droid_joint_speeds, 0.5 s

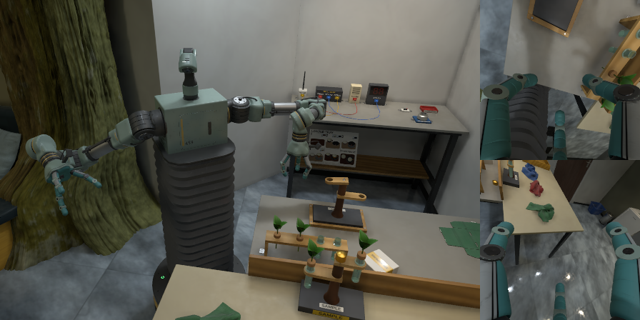R joints -38 46 82 122 -101 94 -141, 287 -505 355, 83 33 -45, 34 -94 -6, 142, tips 0 -82 147, 71 41 147, -71 41 147. L joints 78 78 -67 134 -125 116 35, 346 346 266, 10 -5 -99, 95 31 7, 77, tips 0 46 146, 40 -23 147, -40 -23 146. Torso joints 453. Base. Camera 1378 -423 1058, -78 38 -50, 43 90 2

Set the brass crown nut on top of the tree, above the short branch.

[0.00, 0.00, 0.00, 0.00, 0.00, 0.00, 0.00, 0.00, 0.000, 0.000, 0.000, 0.000, 0.000, 0.000, 0.000, 0.000, 0.000, 0.01, -0.18, -0.04, -0.14, -0.08, 0.03, -0.03, 0.44, 0.000, 0.000, 0.000, 0.000, 0.000, 0.000, 0.000, 0.000, 0.000, 0.000, 0.000, 0.000, 0.000]
